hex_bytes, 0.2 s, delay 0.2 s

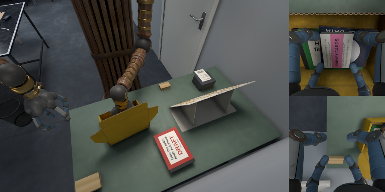R -444 628 324, 12 99 -9, 94 -15 -31, 76, tips 0 -48 179, 47 0 179, 0 47 178, -47 0 179. L -131 805 395, 0 100 0, 31 0 95, 116, tips 0 69 179, 67 -1 179, 2 -67 178, -67 1 178. Base. Camera 849, -2 81 58, 100 2 0

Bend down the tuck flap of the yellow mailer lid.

8008008008008008009C98008008008008008008008008008008008007FE7FF76F8097F88006018008008008008008007FD81080180C806801800800800
